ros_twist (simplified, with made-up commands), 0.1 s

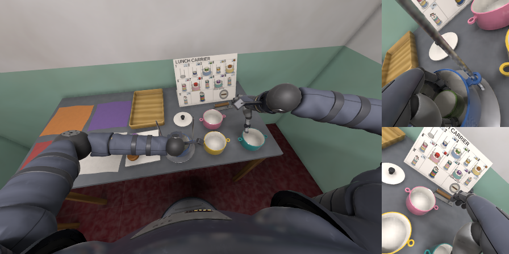R 437 -266 243, 1 0 -100, 100 -3 1, 96, tips 15 -30 112, 21 123 113, 4 123 114, -13 124 111, -29 119 90. L 451 0 35, 0 0 -100, -100 -1 0, 43, tips 15 -15 124, 24 -73 125, 7 -73 126, -10 -43 56, -22 -42 50. Base. Head -9 54. Camera 122 -11 657, 58 -9 -81, -15 -99 0

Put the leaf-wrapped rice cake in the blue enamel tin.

right_twist: {linear: {x: 0.000, y: 0.000, z: 0.000}, angular: {x: 0.00, y: 0.00, z: 0.00}}
right_gripper: {position: 0.096}
right_thumb: {thumb_x: 0.000, thumb_y: 0.000, thumb_z: 0.000}
right_index: {index_x: 0.000, index_y: 0.000, index_z: 0.000}
right_middle: {middle_x: 0.000, middle_y: 0.000, middle_z: 0.000}
right_ring: {ring_x: 0.000, ring_y: 0.000, ring_z: 0.000}
right_little: {little_x: 0.000, little_y: 0.000, little_z: 0.000}
left_twist: {linear: {x: 0.000, y: 0.000, z: 0.000}, angular: {x: 0.00, y: 0.00, z: 0.00}}
left_gripper: {position: 0.049}
left_thumb: {thumb_x: -0.001, thumb_y: 0.017, thumb_z: 0.000}
left_index: {index_x: -0.002, index_y: -0.015, index_z: 0.000}
left_middle: {middle_x: -0.001, middle_y: -0.014, middle_z: 0.001}
left_ring: {ring_x: 0.000, ring_y: 0.000, ring_z: 0.000}
left_little: {little_x: 0.000, little_y: 0.000, little_z: 0.000}
cmd_vel: {linear: {x: 0.000, y: 0.000}, angular: {z: 0.00}}
head: {pan: 0.00, tilt: 0.00}
